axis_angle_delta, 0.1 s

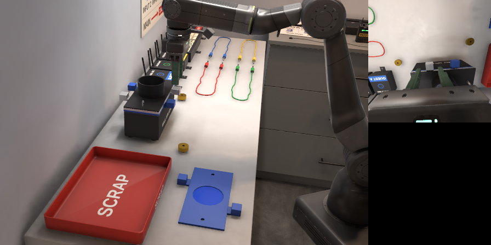R 408 444 993, 0 -1 -100, -86 51 0, 44. Base. Camera -682 848 1483, 81 -32 -48, -35 -94 5

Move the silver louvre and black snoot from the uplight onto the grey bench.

position: 0.0 -0.1 -2.8
base: 0.0 0.0 0.0
